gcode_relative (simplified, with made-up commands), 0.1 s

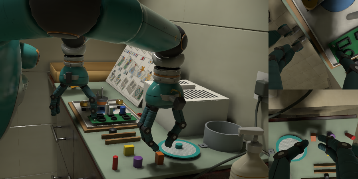R 438 -369 68, 0 0 -100, -100 -1 0, 22, tips 0 -20 145, 12 19 147, -12 19 147. L 292 -57 44, 1 -2 -100, 82 -57 2, 110, tips 0 64 145, 12 -63 147, -12 -63 147. Base. Camera 128 -963 362, 36 90 -25, 93 -35 6

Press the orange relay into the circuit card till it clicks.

T1 G91 G1 X-0.1 Y-0.1 Z-7.7 A0.0 B0.0 C-0.5 S25.0
T1 M100 (thumb) 0.0 -2.6 0.0
T1 M100 (index) 0.0 2.7 -0.1
T1 M100 (middle) 0.0 2.2 0.0
T2 G91 G1 X0.0 Y0.0 Z0.0 A0.0 B0.0 C0.0 S107.3
T2 M100 (thumb) 0.0 0.4 1.4
